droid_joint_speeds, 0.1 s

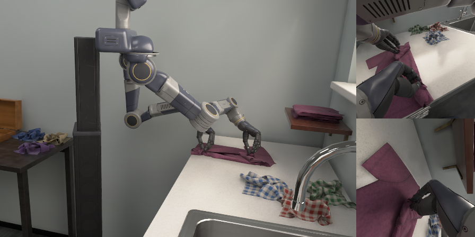R joints 4 56 -68 55 6 -93 56, 604 -140 945, -16 -44 -88, 94 -34 0, 0, tips 16 38 125, 22 53 126, 8 50 125, -12 47 121, -28 49 109. L joints -2 9 -25 98 31 -70 3, 397 -69 946, -26 -39 -88, -84 55 0, 0, tips 19 -45 121, 23 -59 127, 5 -54 126, -12 -49 121, -28 -50 109. Torso joints 695. Base. Camera -73 -1368 1442, 25 93 -25, 97 -24 5

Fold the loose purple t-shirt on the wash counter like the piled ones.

[0.13, 0.03, 0.02, 0.22, 0.00, -0.22, -0.09, 1.00, 0.000, 0.000, 0.000, 0.000, 0.000, 0.000, 0.000, 0.000, 0.000, 0.000, 0.000, 0.000, 0.000, 0.000, 0.000, -0.03, 0.01, -0.01, 0.07, 0.01, -0.03, 0.10, 1.00, 0.000, 0.000, 0.000, 0.000, 0.000, 0.000, 0.000, 0.000, 0.000, 0.000, 0.000, 0.000, 0.000, 0.000, 0.000, 0.000, 0.000, 0.000, 0.00]
